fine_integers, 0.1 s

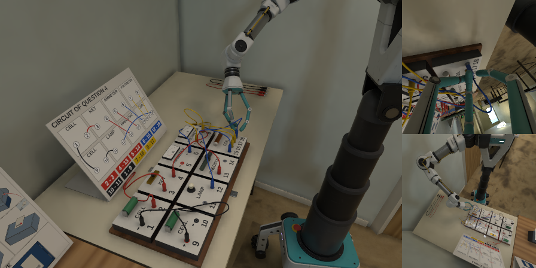R 414 -125 84, -11 69 -71, -62 51 59, 19, tips 0 -2 198, 22 13 199, 18 -10 178. Base. Camera 444 753 711, 9 -79 -60, -99 -12 0
41386,-12477,8418,-9775,25936,11158,1915,0,-196,19777,2151,1273,19943,1819,-1042,17843,0,0,0

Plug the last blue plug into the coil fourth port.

41370,-12403,8400,-9766,25950,11196,1419,0,-148,19698,1151,673,19743,1770,-1073,17827,1,-5,-1
